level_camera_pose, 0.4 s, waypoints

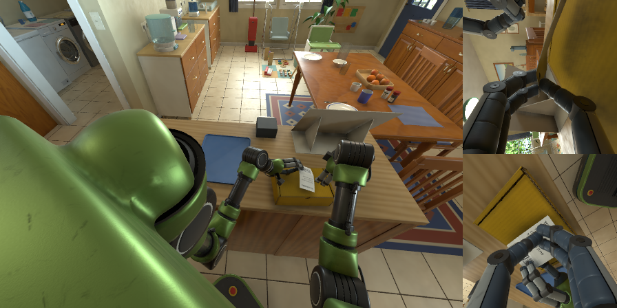R 350 578 389, -9 99 6, -60 0 -80, 0, tips 0 -4 146, 12 4 147, -12 4 147. L 291 608 471, 97 18 15, -19 98 5, 0, tips 0 7 145, 12 -8 146, -12 -6 146. Base. Head 51 48. Camera 1559, 0 74 67, 100 0 0
R587645347491599506440500420000t500500500i500500500m500500500 L573652368597518515481598505000t500500500i500500500m500500500 B500500500 E500500

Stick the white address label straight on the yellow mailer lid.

R577653348490599505450500413000t500501499i500498500m500498499 L572654368597518516481598506000t500496498i500505498m500506497
